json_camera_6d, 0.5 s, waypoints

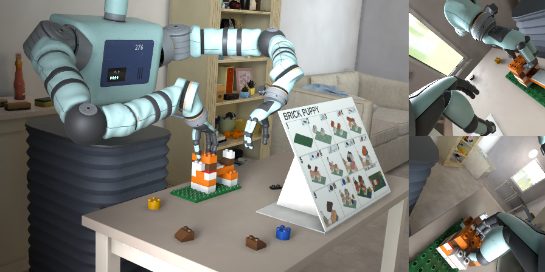R -1 53 1432, -1 98 20, 62 -15 77, 25, tips 13 20 104, 17 58 104, 3 57 105. L 137 18 1364, -5 98 22, 66 -13 74, 58, tips 13 -4 104, 18 -75 105, 4 -75 105. Base. Camera 467, 5 -98 -22
{"right": {"position": [-0.001, 0.053, 1.432], "rotation": [-0.783, -0.134, 0.608, 0.622, -0.147, 0.769], "gripper": 0.025, "thumb": [0.013, 0.020, 0.104], "index": [0.017, 0.058, 0.104], "middle": [0.003, 0.057, 0.105]}, "left": {"position": [0.137, 0.018, 1.364], "rotation": [-0.751, -0.177, 0.636, 0.659, -0.134, 0.740], "gripper": 0.058, "thumb": [0.013, -0.004, 0.104], "index": [0.018, -0.075, 0.105], "middle": [0.004, -0.075, 0.105]}, "base": [0.000, 0.000, 0.000]}

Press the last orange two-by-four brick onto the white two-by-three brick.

{"right": {"position": [-0.002, 0.070, 1.436], "rotation": [-0.782, -0.138, 0.607, 0.623, -0.143, 0.769], "gripper": 0.010, "thumb": [0.017, 0.055, 0.089], "index": [0.017, 0.038, 0.097], "middle": [0.004, 0.043, 0.100]}, "left": {"position": [0.138, 0.019, 1.364], "rotation": [-0.751, -0.179, 0.636, 0.659, -0.134, 0.740], "gripper": 0.058, "thumb": [0.013, -0.004, 0.104], "index": [0.018, -0.075, 0.105], "middle": [0.004, -0.076, 0.105]}, "base": [0.000, 0.000, 0.000]}
